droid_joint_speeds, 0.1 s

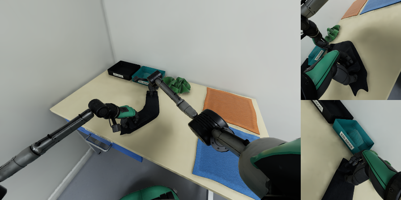R joints 51 12 -31 59 6 -66 40, 682 -193 823, 1 -1 -100, 95 -30 1, 41, tips 15 19 124, 21 75 126, 4 75 125, -13 75 122, -27 77 109. L joints 48 31 -63 99 59 -56 -13, 460 -15 824, 3 -1 -100, -38 92 -2, 40, tips 15 -19 124, 21 -74 125, 4 -74 125, -13 -75 122, -28 -77 109. Torso joints 275. Base. Head -15 40. Camera 122 -22 1331, 68 -20 -71, -26 -97 2

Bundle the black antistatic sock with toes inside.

[0.06, -0.03, 0.00, -0.12, 0.01, 0.05, -0.02, 0.58, 0.000, 0.000, 0.000, 0.000, 0.000, 0.000, 0.000, 0.000, 0.000, 0.000, 0.000, 0.000, 0.000, 0.000, 0.000, -0.02, 0.03, 0.00, 0.05, -0.02, 0.00, 0.02, 0.58, 0.000, 0.000, 0.000, 0.000, 0.000, 0.000, 0.000, 0.000, 0.000, 0.000, 0.000, 0.000, 0.000, 0.000, 0.000, 0.000, 0.000, 0.000, 0.00, 0.00, 0.00]
